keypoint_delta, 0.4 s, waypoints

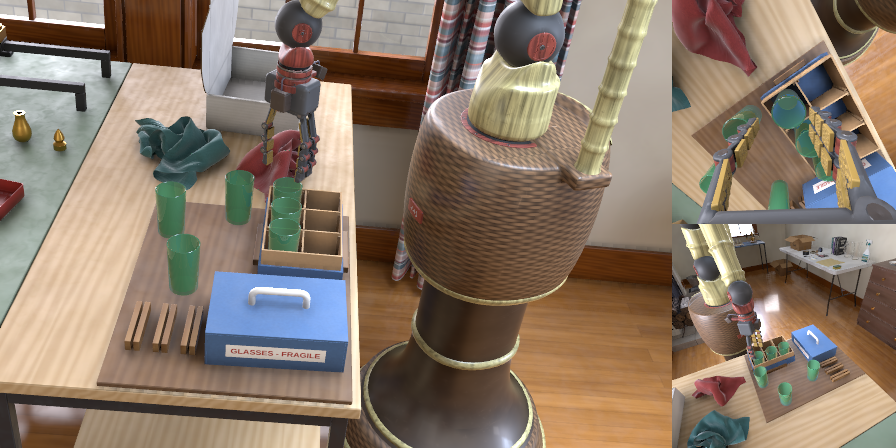R -12 807 1358, -1 100 0, 85 1 -53, 71. Camera 1729, 6 57 82, 99 -11 0

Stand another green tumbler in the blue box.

R425498514512501513491500486
